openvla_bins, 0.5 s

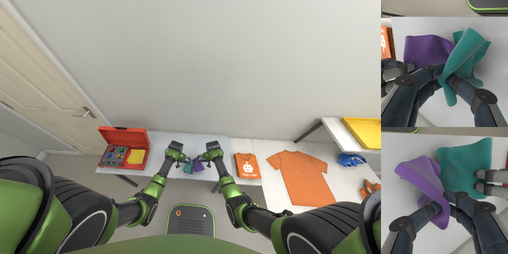R 70 253 962, -56 45 69, -83 -38 -41, 0, tips 0 -9 147, 12 6 148, -12 6 148. L -20 262 954, 57 52 64, -82 29 49, 0, tips 0 7 147, 12 -6 148, -12 -5 148. Base. Camera 1036, 0 -59 -81

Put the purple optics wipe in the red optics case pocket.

124 114 110 128 126 128 0 128 128 128 128 128 128 128 128 128 131 115 109 127 129 127 1 128 128 128 128 128 128 128 128 128 128 128 128
